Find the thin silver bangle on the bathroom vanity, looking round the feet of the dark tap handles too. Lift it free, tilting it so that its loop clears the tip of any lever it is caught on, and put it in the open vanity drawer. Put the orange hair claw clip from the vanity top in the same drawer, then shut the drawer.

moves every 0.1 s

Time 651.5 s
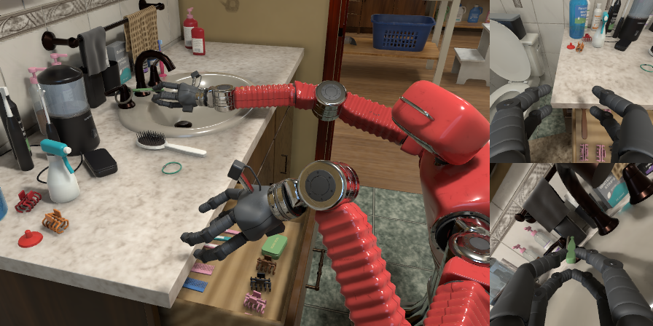C531 R426621564403505525521573565006t518490645i518512647m482505645r482496645e565619546 L483609380418553522526500597062t518539647i518461647m482461647r482539647e562636319

R499497498486503504500t500533477i501458473
R499496497487503505500i501457472
R499497497488503505500t500532478i501457472
R499498498489503504500i501457472
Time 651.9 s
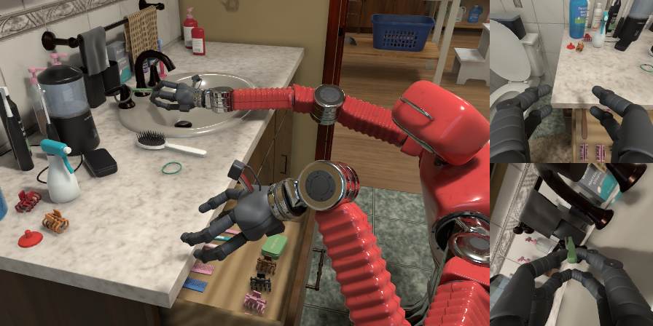C531 R425621563404504529519584551006t518490645i518512647m482505645r482496645e564621544 L483609380418553522526500597062t518539647i518461647m482461647r482539647e562636319

R499496498489502504500i501457471
R498495497492501504500
R498496498494500503500
R499497498497500502500
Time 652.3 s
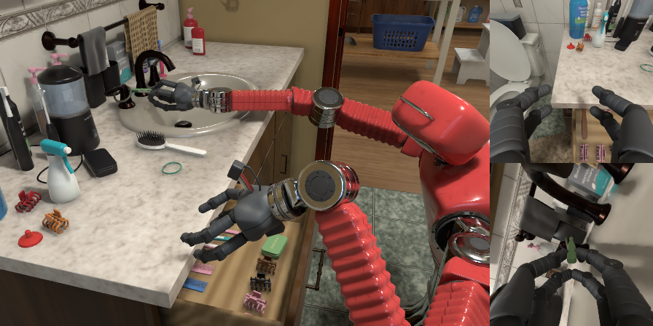C531 R424620563405504530516591538006t518490645i518512647m482505645r482496645e563623542 L483609380418553522526500597062t518539647i518461647m482461647r482539647e562636319

R500496499499500502500
hold
hold
hold
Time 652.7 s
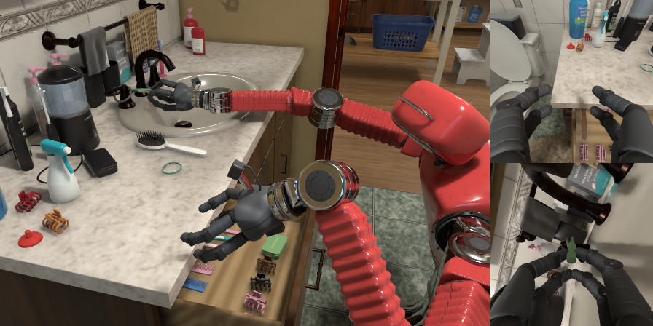C531 R424620563405503531515591538006t518490645i518512647m482505645r482496645e562623541 L483609380418553522526500597062t518539647i518461647m482461647r482539647e562636319

R501496500
R502495499499500501500
R502494499498500501500
R502493499
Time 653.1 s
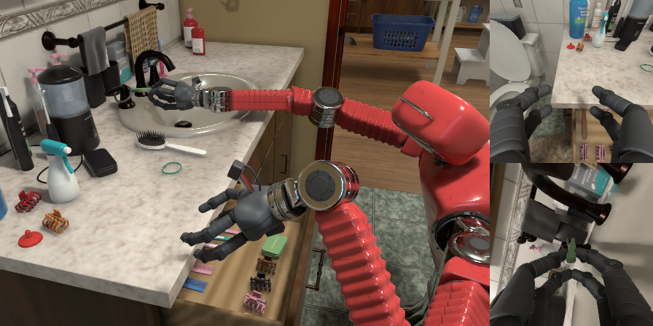C531 R425619562405503531515592536006t518490645i518512647m482505645r482496645e563622542 L483609380418553522526500597062t518539647i518461647m482461647r482539647e562636319

R502492498498500501500
R502492498498500502500
R501492498498499502500
R501492499498499501500
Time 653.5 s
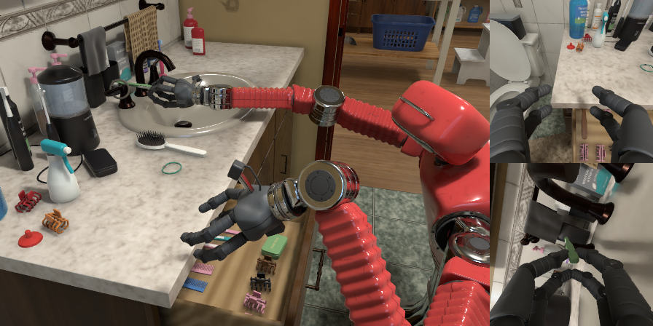C531 R425616562405503530513593533006t518491644i518513648m482505645r482496645e563621542 L483609380418553522526500597062t518539647i518461647m482461647r482539647e562636319

R502494499498500501500t501530480i501456470
R502495499498500501500i501455469
R501496499499500501500t500529482i501454468
hold
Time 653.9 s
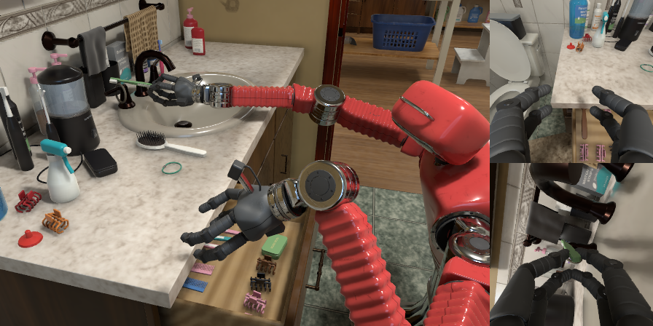C531 R425615562405503530512594531006t518491644i518513648m482505645r482496645e563621542 L483609380418553522526500597062t518539647i518461647m482461647r482539647e562636319

R501498500
hold
hold
Ri501454467
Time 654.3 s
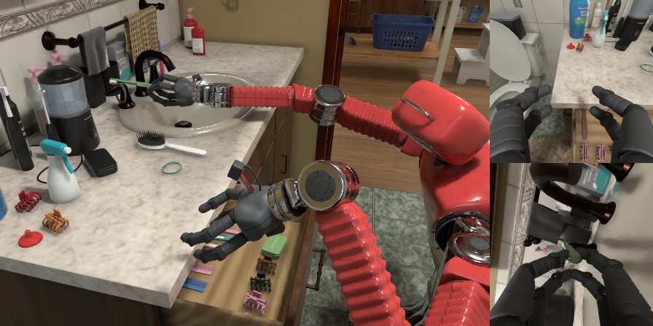C531 R425615562405502530512594531006t518491644i518513648m482505645r482496645e563621542 L483609380418553522526500597062t518539647i518461647m482461647r482539647e562636319

hold
hold
R509497499496500500500
R518496498493499501500
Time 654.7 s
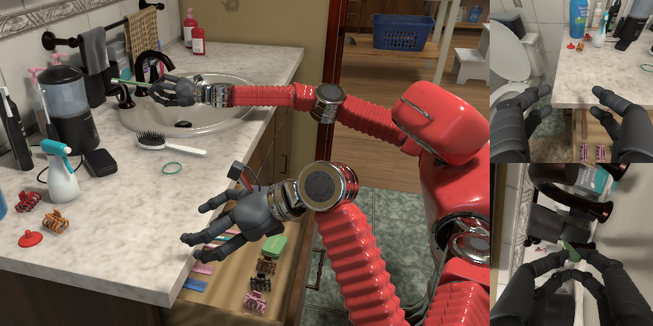C531 R427615561405504530512595527006t518491644i518513648m482505645r482496645e564620544 L483610380418553522526500597062t518539647i518461647m482461647r482539647e562636319

R526494498490499502500
R527495496488498501500
R522495496485497501500t501528483i500454466e520491525
R517496497483497501500
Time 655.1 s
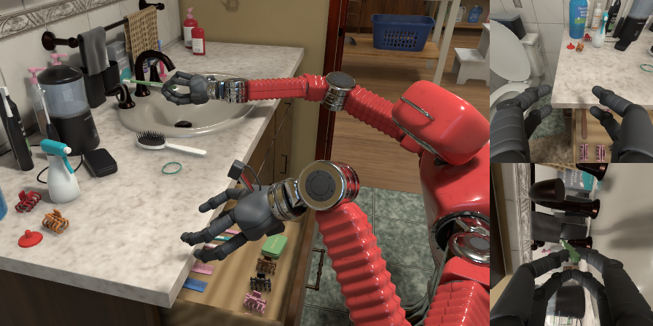C531 R437614560404507526509599509006t518491644i518513648m482505645r482496645e574616559 L483609380418553522526500597062t518539647i518461647m482461647r482539647e562636319

R512497497482498501500
R511498497481498501500i500453465
R510498497481498501500
R511497498481497501500
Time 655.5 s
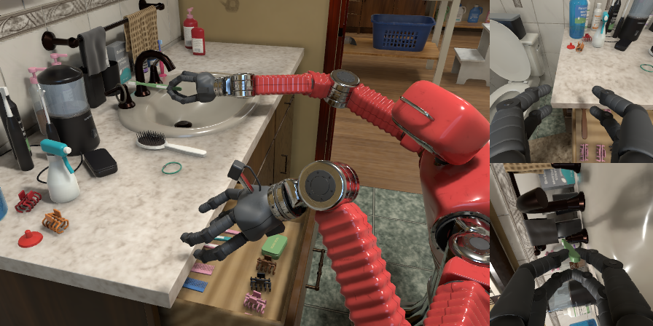C531 R442614559403513521508598481006t518491645i518513648m482505645r482496645e578616564 L483609380418553522526500597062t518539647i518461647m482461647r482539647e562636319

R510498498482497502500
R510498498482498502500
R510498497481498501500
R509497498482498501500t500528483i500453464
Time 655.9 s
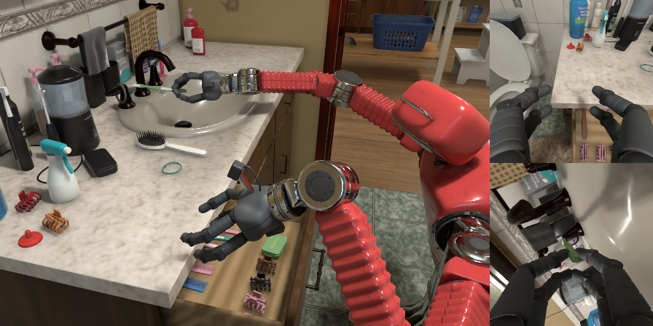C531 R446613558402515514508589455006t518491645i518513648m482505645r482496645e582618569 L483609380418553522526500597062t518539647i518461647m482461647r482539647e562636319

R506499499482498501500
R502501501482498501500
R501501501481498502500
R501501501481498502500
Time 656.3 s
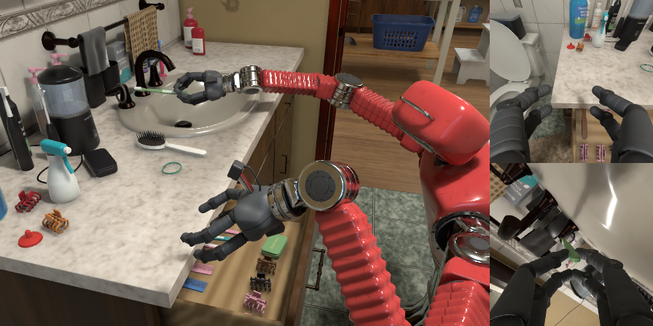C531 R447614558402516506508573432006t518491645i518513648m482505645r482496645e583621571 L483609380418553522526500597062t518539647i518461647m482461647r482539647e562636319

R500502501481499502500
R500502501481499502500
R500502501482498501500t500527484i501453463
R500501501482498502500
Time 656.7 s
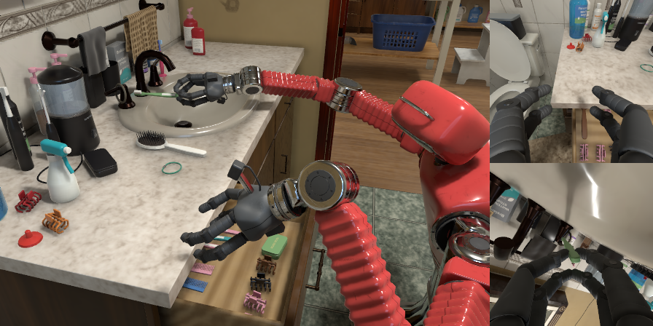C531 R446616558401516501508554416006t518491645i518512648m482505645r482496645e583625573 L483609380418553522526500597062t518539647i518461647m482461647r482539647e562636319

R500502500481499502500e500506502
R500503501482499501500
R500501501482499502500
R500502501483499502500
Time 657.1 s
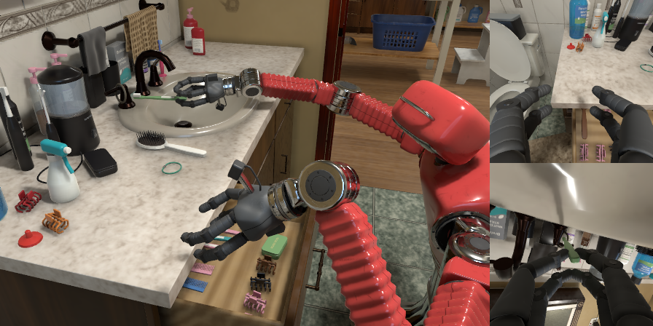C531 R446617558401513495509529405006t518490645i518512648m482505645r482496645e583628573 L483609380418553522526500597062t518539647i518461647m482461647r482539647e562636319

R500501501489499501500
R501498500495499500500
hold
R501498500
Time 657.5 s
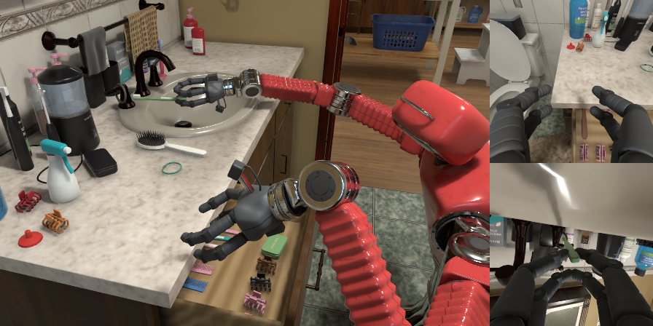C531 R446618558401512493510518402006t518490645i518512648m482505645r482496645e583629574 L483609380418553522526500597062t518539647i518461647m482461647r482539647e562636319

hold
hold
Rt500527484i501453462
hold
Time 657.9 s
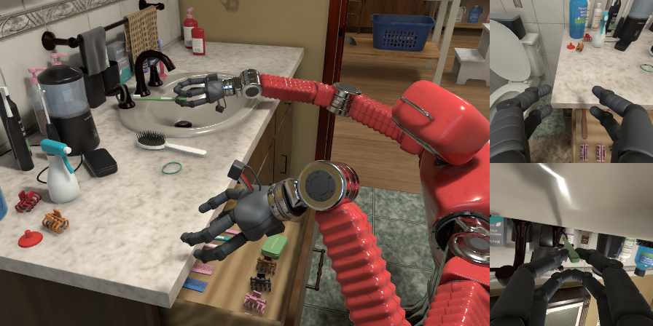C531 R446618558401512493510519402006t518490645i518512648m482505645r482496645e583629574 L483609380418553522526500597062t518539647i518461647m482461647r482539647e562636319

R500498499499500501500
R498497499497501502500
R495497499496501502500
R491496499496500502500
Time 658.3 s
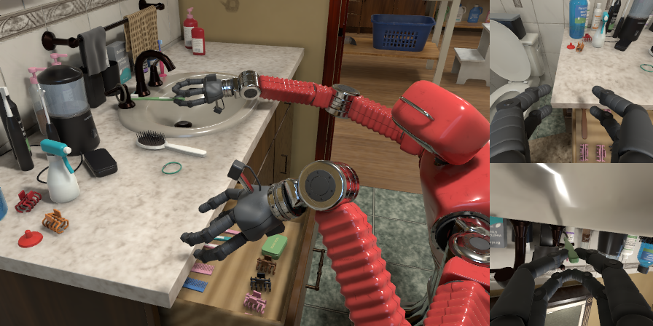C531 R444618558401509493508514401006t518490645i518512647m482505645r482496645e582630573 L483609380418553522526500597062t518539647i518461647m482461647r482539647e562636319

R489496500496500502500
R488498500497500502500
R487498501498500501500
R487498502498500500500
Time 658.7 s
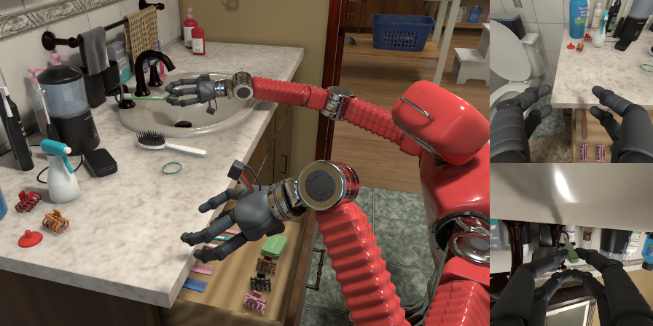C531 R439617558401507492509511401006t518490645i518512647m482505645r482496645e578630568 L483609380418553522526500597062t518539647i518461647m482461647r482539647e562636319

R488497501
R488498502
R488498501
R487499500503501500500
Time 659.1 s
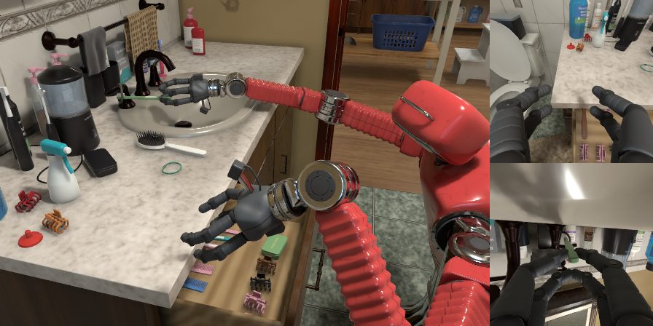C531 R432617559401508492509510401006t518490645i518512647m482505645r482496645e572630561 L483609380418553522526500597062t518539647i518461647m482461647r482539647e562636319

R488499500506501500500
R489499499508500499500
R491499499510500499500
R495499497514501498500
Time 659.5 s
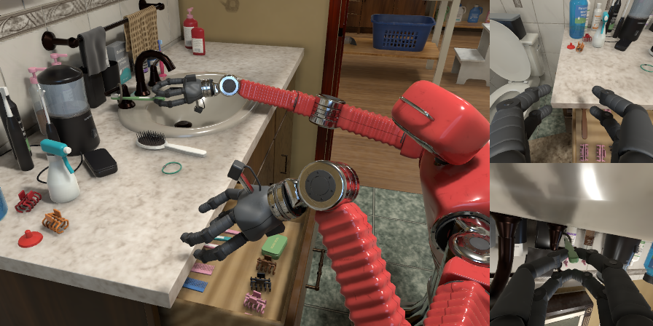C531 R428618558401510493509521403006t518490645i518512647m482505645r482496645e566630552 L483609380418553522526500597062t518539647i518461647m482461647r482539647e562636319

R499500497517501498500t500527485i501453462
R501499497518501498500
R500500497518501498500
R501500496518500498500i501453461
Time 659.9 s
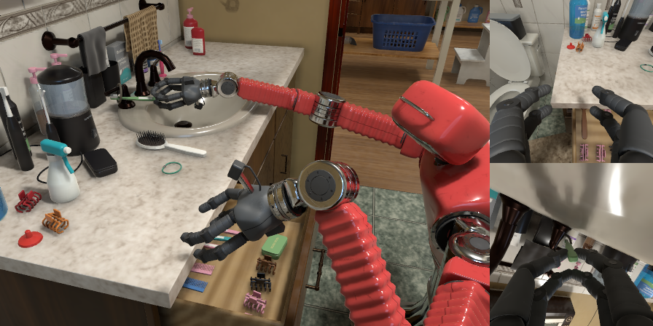C531 R427619557401514498509548413006t518489646i518511647m482505645r482496645e566628551 L483609380418553522526500597062t518539647i518461647m482461647r482539647e562636319

R502500495518500497500e502492501
R505499496518501498500e505489507
R508498495518500498500
R510499496518500498500
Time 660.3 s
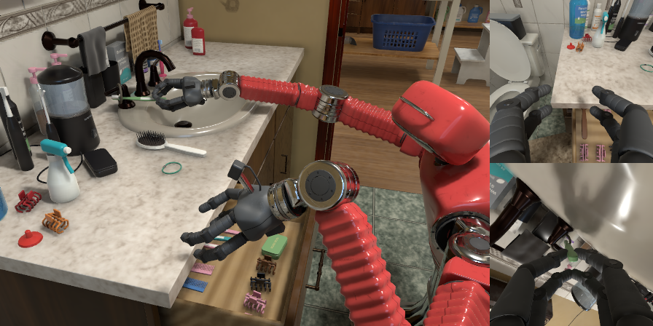C531 R429619556401517502510567427006t518489646i518511647m482505645r482496645e568624553 L483609380418553522526500597062t518539647i518461647m482461647r482539647e562636319

R510499495518500498500
R511499495518501498500
R510498496516501498500
R507498497510500499500
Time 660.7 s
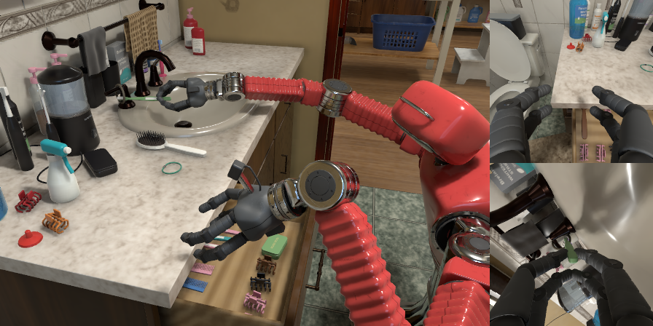C531 R433619554402518508511585448006t518489646i518511647m482505645r482496645e572621558 L483609380418553522526500597062t518539647i518461647m482461647r482539647e562636319

R504499498505500499500
hold
R501498499
hold
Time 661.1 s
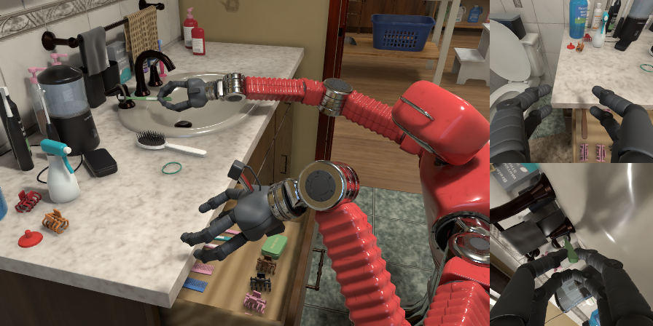C531 R434620554402518509511586450006t518489646i518511647m482505645r482496645e572621558 L483609380418553522526500597062t518539647i518461647m482461647r482539647e562636319

hold
Ri501453461
Ri501453461
Ri501453461
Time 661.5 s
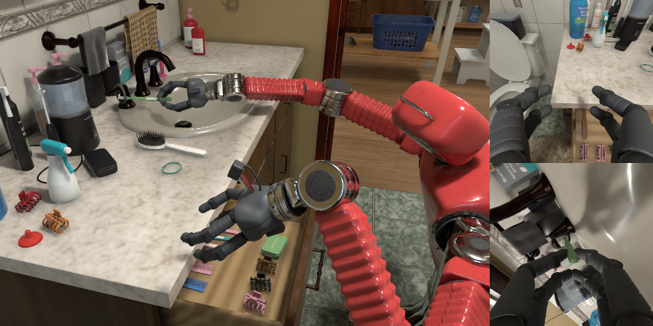C531 R434620554402518509511586450006t518489646i518511647m482505645r482496645e572621558 L483609380418553522526500597062t518539647i518461647m482461647r482539647e562636319

R502497498500500501500i501453461
R502496496499500502500i501453461
R503493495496500503500i501453461
R504491495492500503500i501453461
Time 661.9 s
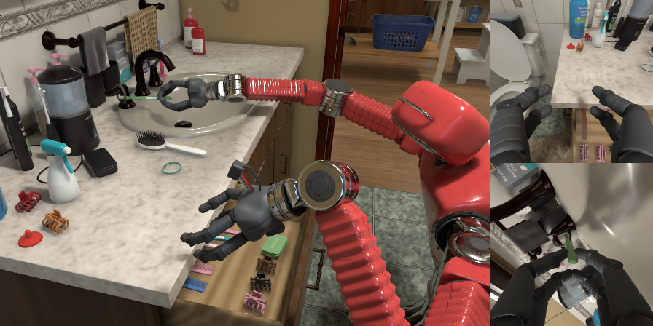C531 R434618552402515509508584447006t518489646i518511647m482505645r482496645e573621559 L483609380418553522526500597062t518539647i518461647m482461647r482539647e562636319

R504489497489499503500i501453461
R504489497488499503500i501453461
R503489498487499504500i501453461
R502489499486499504500i501453461
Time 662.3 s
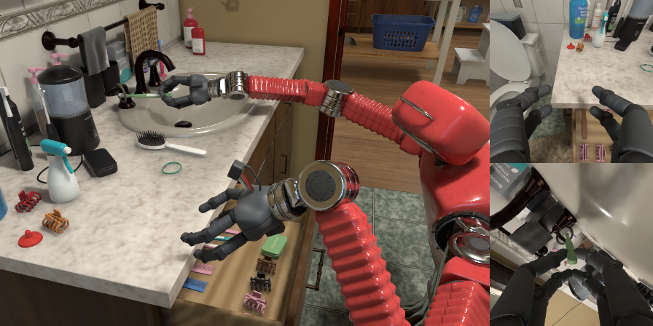C531 R435614551401511505505573432006t518489646i518511647m482505645r482496645e573623561 L483609380418553522526500597062t518539647i518461647m482461647r482539647e562636319

R501488501484498504500i501453461e502502502
R501488502482498504500i501454461e500501501
R500488502482498504500i501454461
R500489501483498504500t500529484i501454462
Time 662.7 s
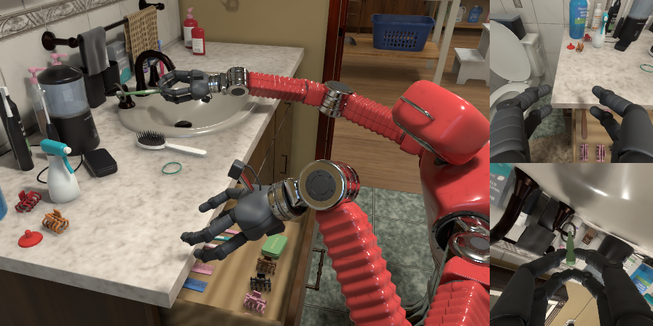C531 R435609552400507500504553415006t518488646i518510646m482505645r482496645e573623561 L483609380418553522526500597062t518539647i518461647m482461647r482539647e562636319

R500493501489499503500i501455462
R500495501495499502500i501455462
Ri501455462
Rt500530483i502455463
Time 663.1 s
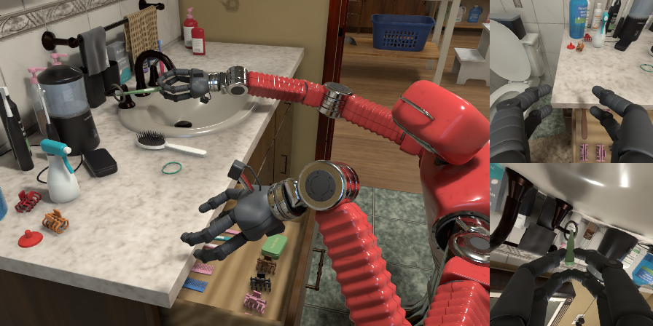C531 R435608552400505499503547412006t518488647i518510646m482505645r482496645e573624561 L483609380418553522526500597062t518539647i518461647m482461647r482539647e562636319

Ri502455463
Ri502455463
Ri502455463
Ri502455463
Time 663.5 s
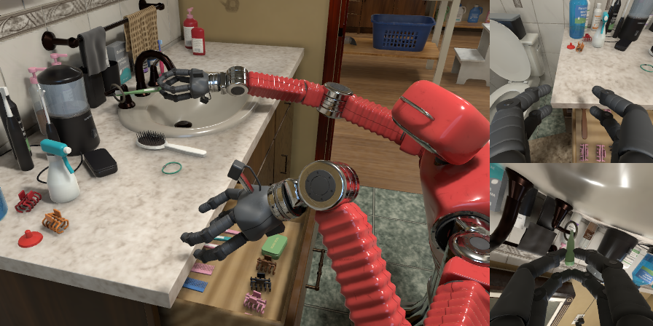C531 R435608552400505499503547412006t518488647i518510646m482505645r482496645e573625561 L483609380418553522526500597062t518539647i518461647m482461647r482539647e562636319

Ri502455463
R501501499499500500500i502455463
R501504499499501501500i502455463
R500507499499501501500i502455464
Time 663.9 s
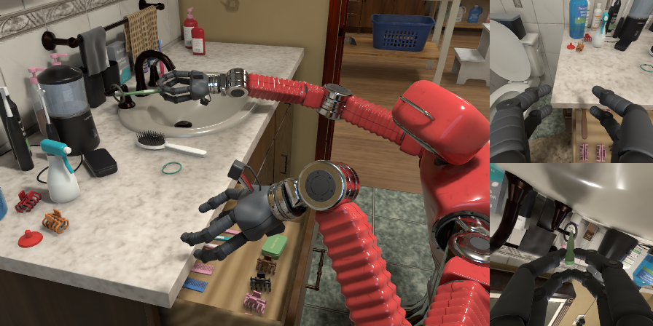C531 R435610552400504500502546411006t518488647i518510646m482505645r482496645e573626561 L483609380418553522526500597062t518539647i518461647m482461647r482539647e562636319

R499508499498501501500i502456464
R499508499498501501500i502456464
R499509500499501501500i502456464
R499508500499501501500i502456464
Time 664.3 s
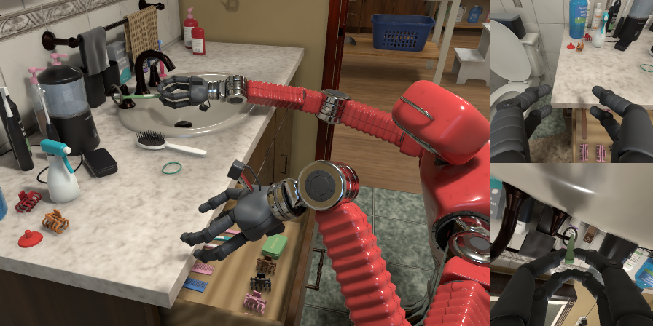C531 R434615552400503501500544410006t518488647i518510646m482505645r482496645e572630561 L483609380418553522526500597062t518539647i518461647m482461647r482539647e562636319

R499509499i502456464
R496506500503500501500i502456464
R493504500508500500500i502456464
R492503500510499499500i502456464
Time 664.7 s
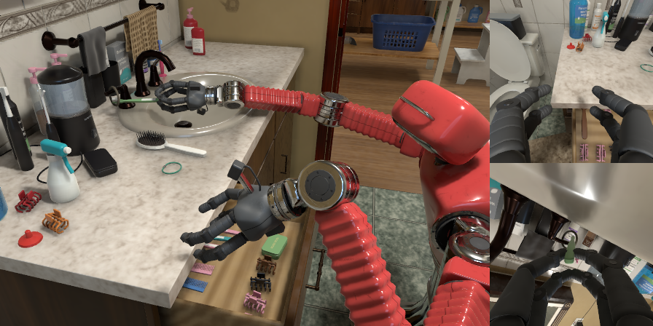C531 R431618552400503501500550413006t518488647i518510646m482505645r482496645e571632560 L483609380418553522526500597062t518539647i518461647m482461647r482539647e562636319

R491502500511499499500t500531482i502456464
R492501502512499500500i502456464
R494501501513499500500i502456464
R498499501515499499500i502456464
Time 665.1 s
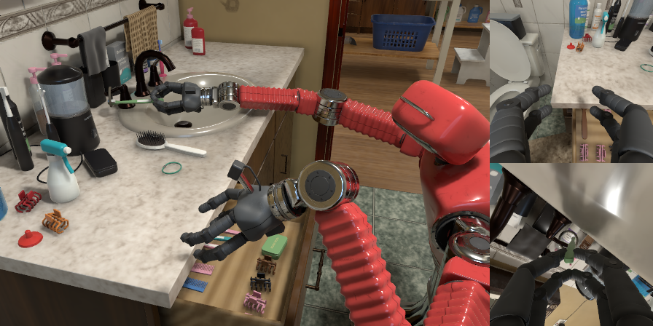C531 R428619553400503500502563422006t518488647i518510646m482505645r482496645e568628555 L483609380418553522526500597062t518539647i518461647m482461647r482539647e562636319

R501498500517498498500i502456464
R503496499518498499500i502456464
R503497500519499499500i502456464
R502499499518499498500i502456464
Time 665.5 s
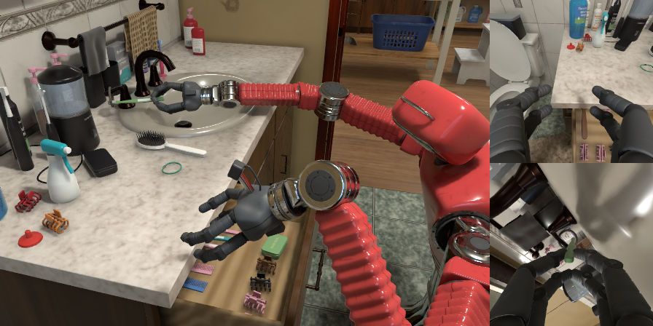C531 R428619553400505499505583445006t518488647i518510646m482505645r482496645e569623554 L483609380418553522526500597062t518539647i518461647m482461647r482539647e562636319

R502497498518498499500i502456465
R503497499517498499500i502456465
R502499500516498498500i502456465
R502498499511499499500i502456465
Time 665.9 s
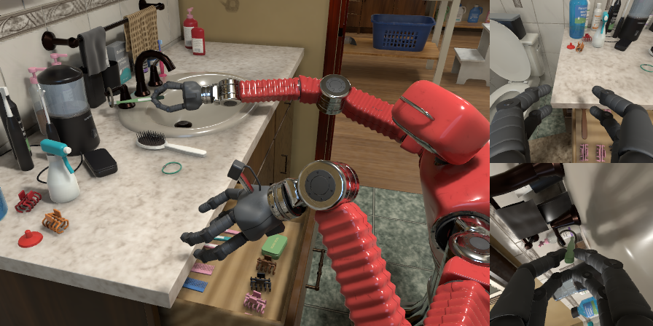C531 R428619552400507498507593464006t518488647i518510646m482505645r482496645e570616552 L483609381418553522526500597062t518539647i518461647m482461647r482539647e562636319

R502497499505500500500i502456465
R502500501501500500500i502456465
Ri502456465
R501497499i502456465
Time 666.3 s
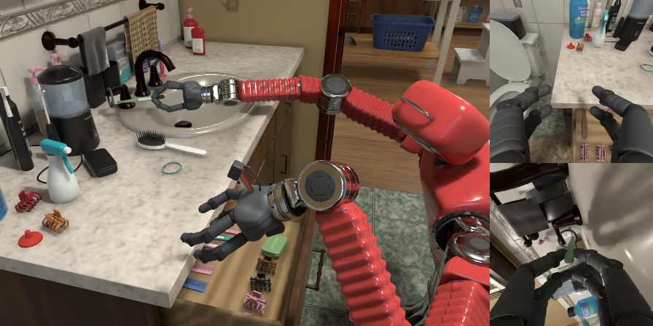C531 R429619552400507498507595469006t518488647i518510646m482505645r482496645e570616553 L483609380418553522526500597062t518539647i518461647m482461647r482539647e562636319

Ri502456465
Ri502456465
Ri502456465
R501498499i502456465
